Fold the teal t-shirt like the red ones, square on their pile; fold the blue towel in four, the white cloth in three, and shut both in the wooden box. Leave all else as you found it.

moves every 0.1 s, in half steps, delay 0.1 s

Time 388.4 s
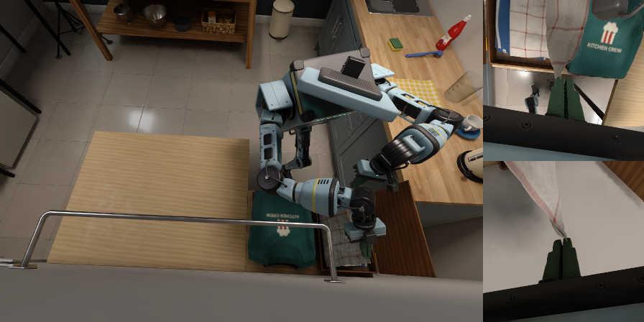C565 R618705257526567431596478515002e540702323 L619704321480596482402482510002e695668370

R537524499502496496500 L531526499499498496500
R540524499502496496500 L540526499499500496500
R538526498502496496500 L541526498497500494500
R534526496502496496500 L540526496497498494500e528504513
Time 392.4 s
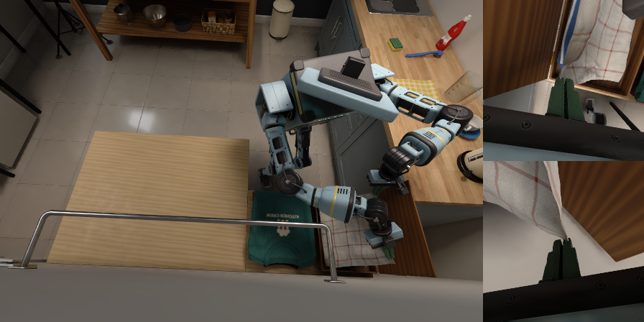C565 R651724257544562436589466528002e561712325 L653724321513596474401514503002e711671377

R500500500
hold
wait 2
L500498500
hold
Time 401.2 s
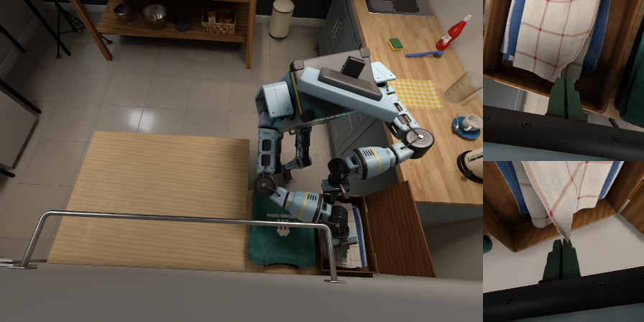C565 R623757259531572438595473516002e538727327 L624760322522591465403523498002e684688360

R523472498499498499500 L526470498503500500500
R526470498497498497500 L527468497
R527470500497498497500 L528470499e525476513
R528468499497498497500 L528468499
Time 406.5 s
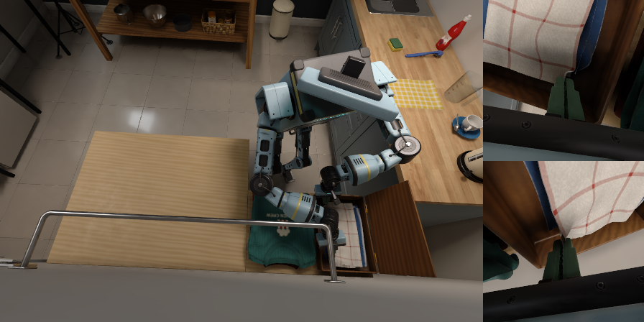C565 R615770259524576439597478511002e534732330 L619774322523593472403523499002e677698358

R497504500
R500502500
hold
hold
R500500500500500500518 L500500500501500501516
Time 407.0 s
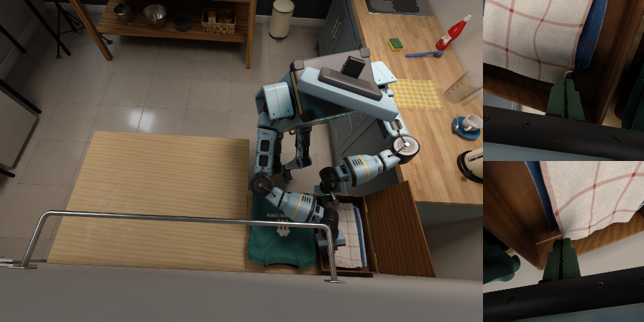C565 R614771259524576439597478511002e535732330 L619775322523593473403524499002e676698358

hold
hold
hold
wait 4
R499484501 L497490500
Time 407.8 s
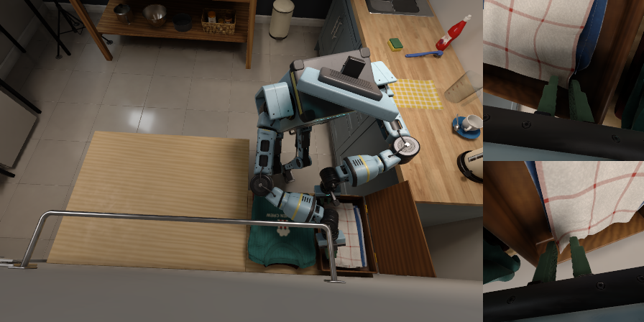C565 R614771259524576439597478511020e535732330 L619775322522594473403523500018e677699358

R499468501 L494478500
R496458501 L494470500500502503500
R496458504499500501503 L494468500
R494456505 L496466498501500504500
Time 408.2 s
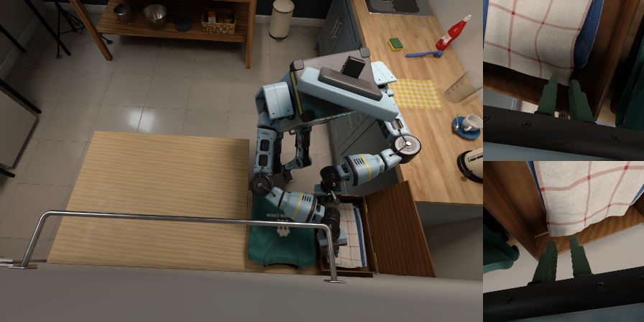C565 R614765259524576439597478510020e534730329 L618771322521594473403522500018e677697358

R490456509500498500508e482476495 L497466500501502504506
R481454512499498499500 L501462499503502506500
R475454517499498499509 L503458497502502509510
R469456523499498499500 L507458496502502509500
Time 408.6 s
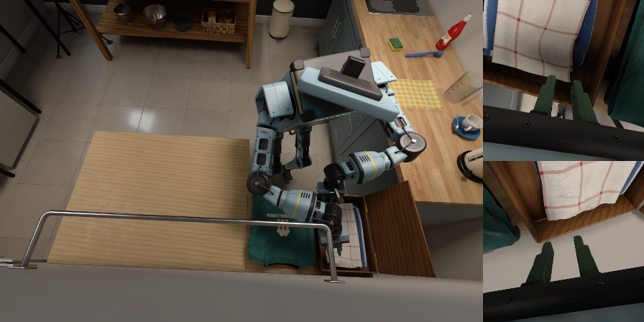C565 R611756261524575439597478512031e530726328 L617763322518595474402519501024e679693359

R463454528497500500509 L513458494502502509506e526474508
R457456533499500499500 L515456492502502509500
R454458536499498499510 L517456492505502509506
R450460537499498499500 L519454491505502509500
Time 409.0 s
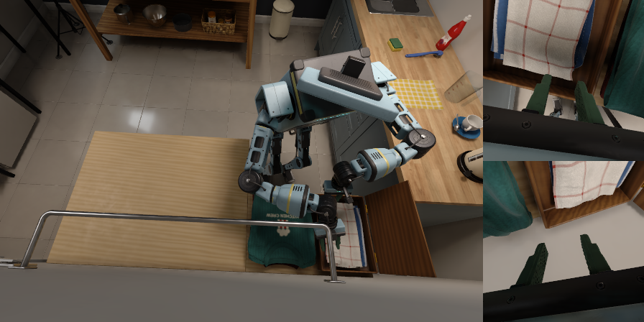C565 R604746267525574438597477513049e521722329 L619754321511596475401512503035e685688361

R450464537499498499509 L520454490504502510506
R450468537 L519454491502502509500
R452470536500500500509 L519454491504500507507
R452472536 L516454491503500506500
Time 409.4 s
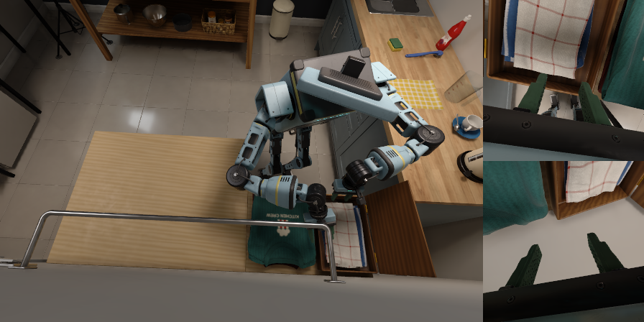C565 R594739274527573437596477514068e508719333 L623746319505597478400506505048e692686363

R452474536503500500508 L518456490503502506507
R453478537 L516458491503502506500
R454478536503500500508 L516458491503500506505
R453482537 L516458491501500504500e511480509
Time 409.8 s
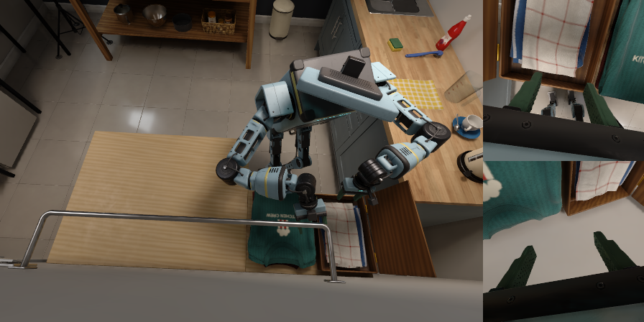C565 R583732283527573438596476514085e498716338 L627735317499598480400501506062e696683365

R454482536501500499507 L516460491501502504506e511482509
R456486535 L515464492501502504500e510484508
R459486532501500501505 L515466492501500504504
R462490529 L512468492501500504500
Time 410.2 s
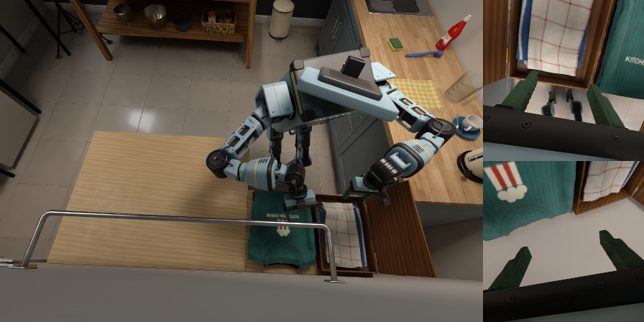C565 R574728290527574438596476514100e488712346 L630727315496598482400497507073e698679367

R463490528501500499505 L512472492503500503503
R466494525 L510476493503502503500
R472496523 L509478495
R485498513501500501500 L507488496
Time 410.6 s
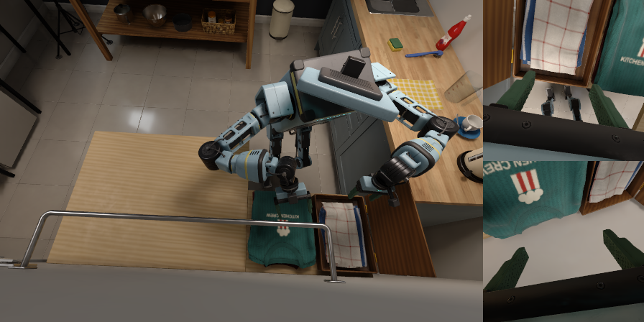C565 R565726297528574439596475513110e480709353 L633720313493598483400494507080e699678368

hold
L501500499
hold
L500498500500500500497
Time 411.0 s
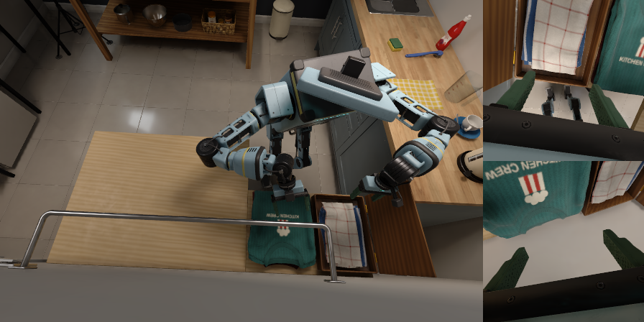C565 R563726299527575439596476513110e479708355 L634718313492598483401494508080e699677368

L506486497500500503497
L513472494500500506500
L522462491498500507500
L523460490498502507495
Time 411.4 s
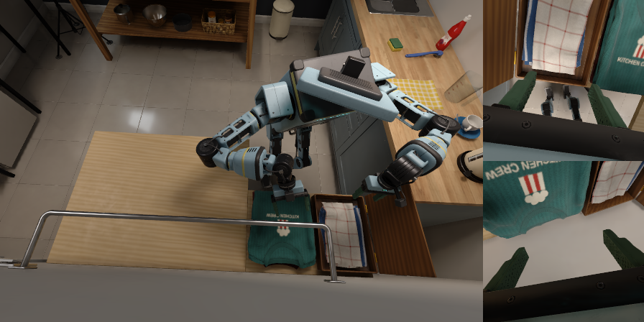C565 R563726299527575439596476513110e479708355 L635715312491598483401492508077e700676369

L526458490498502507500
L529456487500500508496
L535458485500500508500
L536460483500502508495e512484513
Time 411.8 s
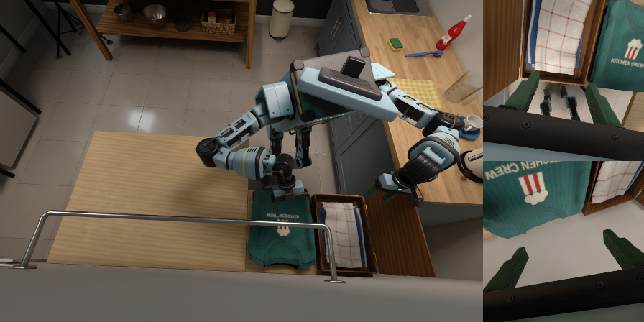C565 R563726299527575439596476513110e479708355 L641706310485597482401486508068e703675371

L541464482498502510500e515486513
L543468482498502510496e517500509
R500500500 L545478481498502510500e517508506
L548488478498502510494e517508506
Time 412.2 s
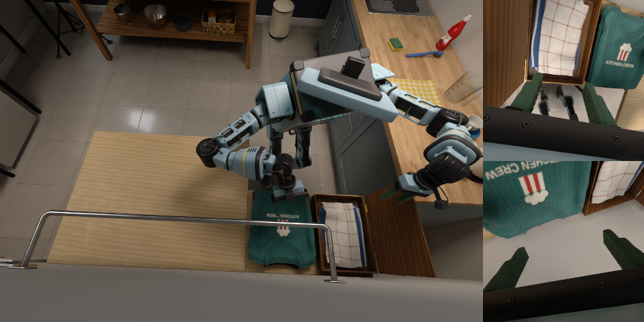C565 R563726299527575439596476513110e479708355 L649698306478596482403479510059e706673373

L552494477497502511500
L556492476497502511495
L559496476498502513500
L559498473498502513495
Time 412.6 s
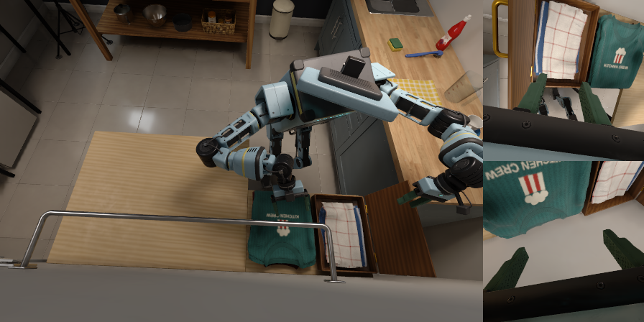C565 R563726299527575439596476513110e479708355 L660695301469593480405471512048e710675375

L559498473497502511500
L556496476497502511496
L552500480497502511500
L546504482497504511496
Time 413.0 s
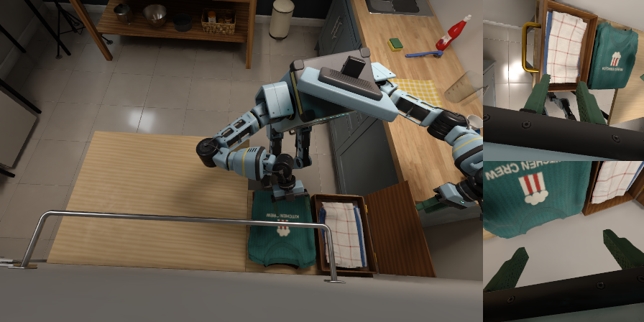C565 R563726299527575439596476513110e479708355 L673694296461590479408463515039e712678375

L543514485498504510500
L539522486500502508500
L535528488500502508500
L532530490500502508495
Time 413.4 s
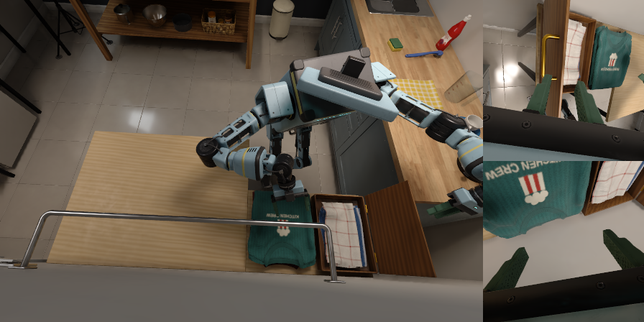C565 R563726299527575439596476513110e479708355 L682697292453586479412456517035e712681375

L529530493500502508500
L522524494498502507500
L513516496
hold
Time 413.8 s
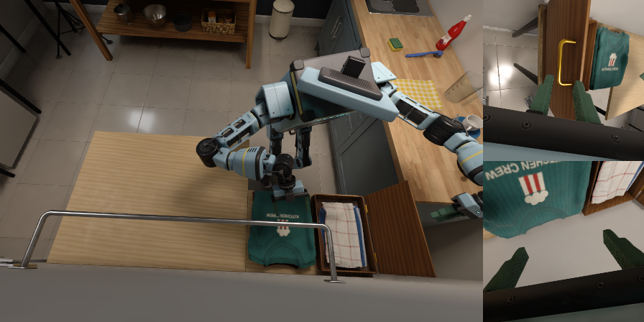C565 R563726299527575439596476513110e479708355 L688703290447582480415451519030e713685374

hold
hold
L499502499
L497506497501500501500
L499508496500500503500
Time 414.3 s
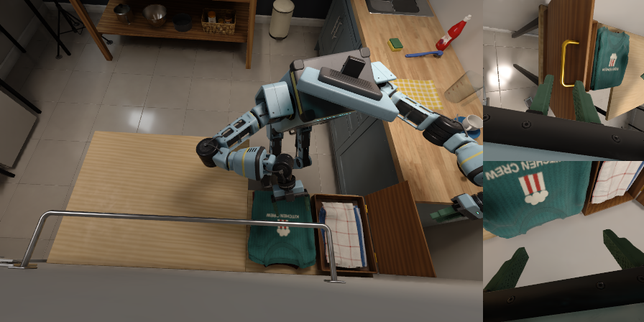C565 R563726299527575439596476513110e479708355 L689704290447582479415450519030e713685374

L497510494500500503497
L497510494500500503497
L496510496501500504500
L497510497
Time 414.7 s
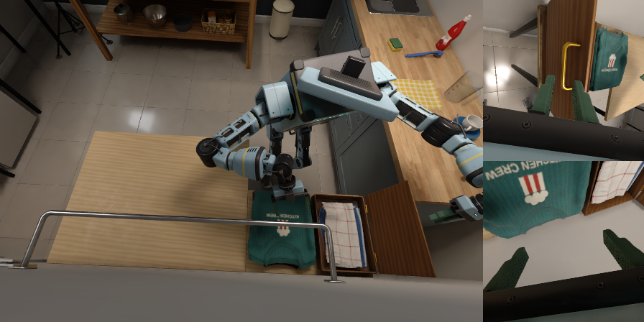C565 R563726299527575439596476513110e479708355 L688706289445581479416449519027e712687373

L499510496500500503500
L497510494500500503500
L496510496500500503500
L496510496500500503500
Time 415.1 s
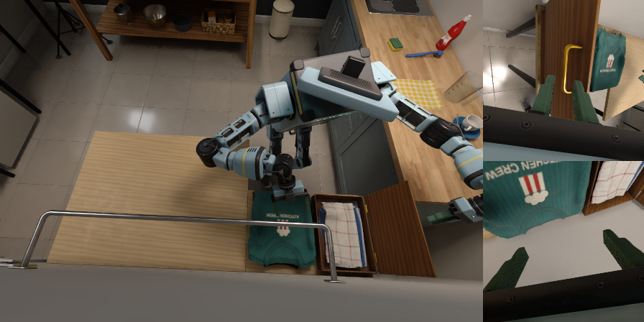C565 R563726299527575439596476513110e479708355 L688708288443580480418447519027e712688373

L496510496500500503500
L496510496501500504500
L494510497
L494510497500500503500
